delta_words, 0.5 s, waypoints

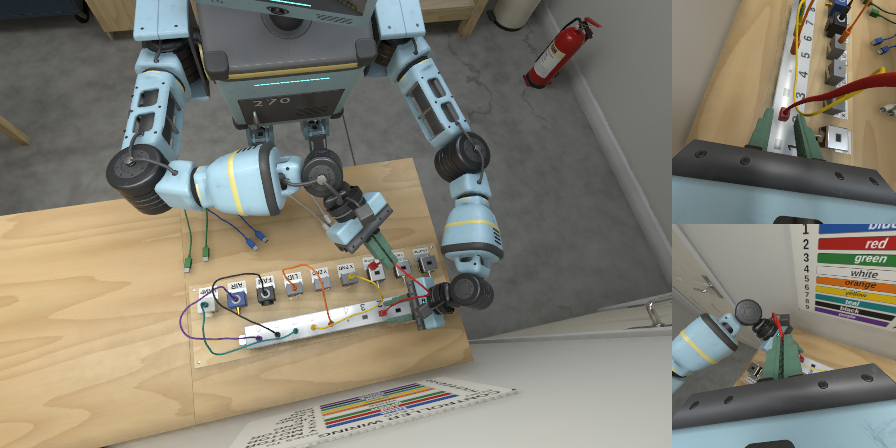R 154 648 160, 63 51 -59, -68 -1 -73, 3. L 212 889 92, -66 74 -12, -19 -1 98, 30. Base. Camera 1847, 8 94 33, 100 -9 0

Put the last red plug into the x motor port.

R right 0 close 3 L right 61 up 85 away 21 ccw 4 open 18
